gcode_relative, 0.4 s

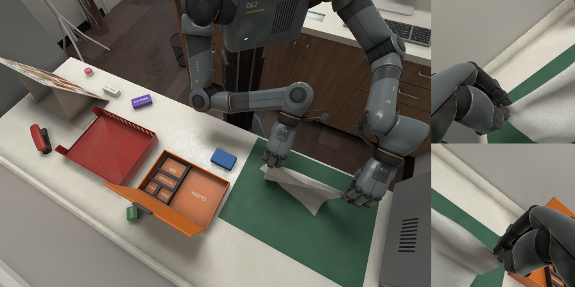R 540 -83 162, 16 -11 -98, 75 -64 19, 0, tips 16 49 120, 24 54 125, 6 56 125, -13 48 121. L 690 90 161, 15 -14 -98, -73 65 -20, 0, tips 17 -47 120, 25 -58 125, 6 -55 124, -13 -50 121. Base. Camera 747 -298 800, -45 5 -89, 22 97 -5

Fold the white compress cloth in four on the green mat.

T1 G91 G1 X15.2 Y-15.2 Z65.4 A-4.9 B-5.6 C0.5 S0.0
T2 G91 G1 X15.4 Y-13.2 Z65.8 A-4.5 B-5.5 C0.1 S0.0
